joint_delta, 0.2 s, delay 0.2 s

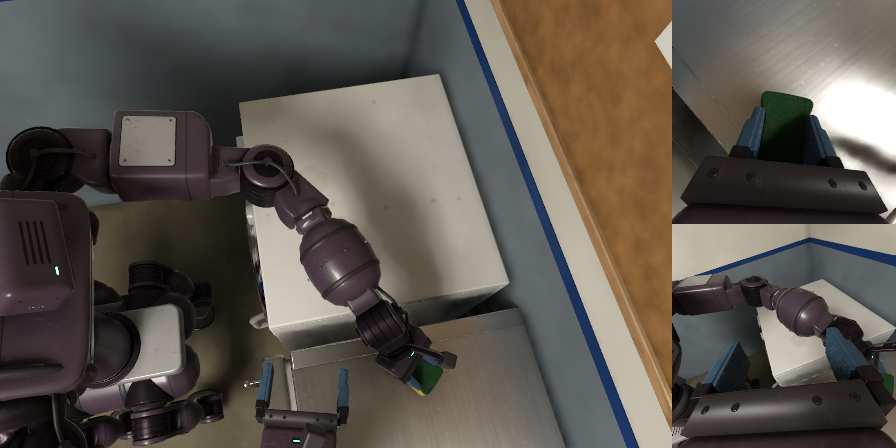R joints 51 49 17 126 -74 73 -14, 567 -202 1166, 24 94 -22, 97 -25 -2, 94. L joints 105 17 -73 64 63 -50 -152, 779 -214 914, 43 -47 -77, -73 -68 0, 46. Torso joints 142. Camera 593 -241 1843, 8 36 -93, 98 -19 2

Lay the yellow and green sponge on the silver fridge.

R500500500500500500499500 L487440497398511542441499
